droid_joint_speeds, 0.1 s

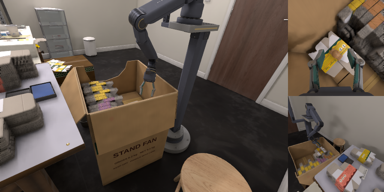R joints 7 109 -21 112 140 81 -15, 328 -36 594, 46 40 -80, 66 -76 0, 60. Camera 790 509 1059, -52 -64 -56, -80 59 7

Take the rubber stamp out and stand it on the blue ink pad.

[0.35, 0.13, 0.06, -0.18, -0.03, -0.24, -0.35, 0.38]
